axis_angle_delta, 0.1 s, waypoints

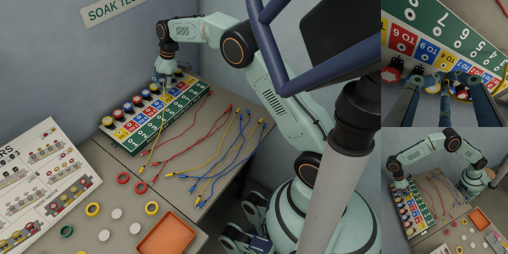R 618 -58 89, 8 16 -98, -1 99 16, 5, tips 0 -8 145, 10 8 144, -8 7 144. Base. Camera -1 489 781, 43 -49 -76, -77 -64 -3

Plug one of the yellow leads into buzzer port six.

position: 0.2 0.1 -0.6; rotation: -0.07 1.00 0.00 0.2; gripper: 0.7; thumb: 0.0 1.8 -1.1; index: -1.9 -1.3 -1.4; middle: 2.1 -1.0 -1.4
base: 0.0 0.0 0.0
